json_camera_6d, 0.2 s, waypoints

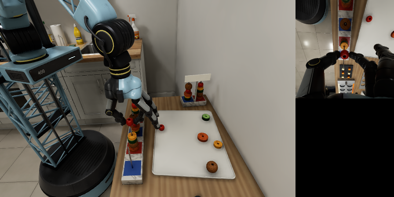R -64 75 544, 8 83 56, 100 -6 -5, 23, tips 0 -25 175, 30 95 176, 0 22 177, -30 96 176. Camera 546, -7 -83 -56
{"arm": {"position": [-0.064, 0.075, 0.544], "rotation": [0.008, -0.559, 0.829, 0.997, -0.059, -0.049], "gripper": 0.023, "thumb": [0.000, -0.025, 0.175], "index": [0.030, 0.095, 0.176], "middle": [0.000, 0.022, 0.177], "ring": [-0.030, 0.096, 0.176]}}

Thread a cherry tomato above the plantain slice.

{"arm": {"position": [-0.066, 0.076, 0.544], "rotation": [0.008, -0.563, 0.826, 0.997, -0.053, -0.046], "gripper": 0.008, "thumb": [0.000, -0.019, 0.173], "index": [0.030, 0.095, 0.176], "middle": [0.000, 0.012, 0.174], "ring": [-0.030, 0.095, 0.176]}}
